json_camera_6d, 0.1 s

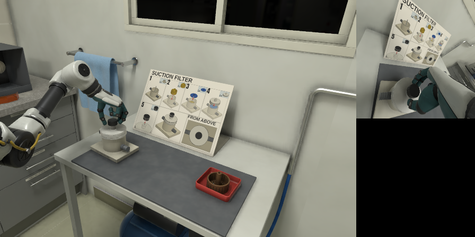R -252 8 967, -5 91 42, 91 -13 39, 40, tips 14 19 125, 24 74 125, 6 75 126, -10 40 62, -22 40 55. Base. Camera 568, 4 -91 -42
{"arm": {"position": [-0.252, 0.008, 0.967], "rotation": [-0.412, -0.397, 0.820, 0.910, -0.134, 0.392], "gripper": 0.040, "thumb": [0.014, 0.019, 0.125], "index": [0.024, 0.074, 0.125], "middle": [0.006, 0.075, 0.126], "ring": [-0.010, 0.040, 0.062], "little": [-0.022, 0.040, 0.055]}, "base": [0.000, 0.000, 0.000]}

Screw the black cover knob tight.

{"arm": {"position": [-0.250, 0.009, 0.967], "rotation": [-0.801, -0.283, 0.527, 0.597, -0.317, 0.737], "gripper": 0.041, "thumb": [0.014, 0.019, 0.125], "index": [0.024, 0.074, 0.125], "middle": [0.006, 0.074, 0.126], "ring": [-0.010, 0.040, 0.063], "little": [-0.021, 0.040, 0.058]}, "base": [0.000, 0.000, 0.000]}
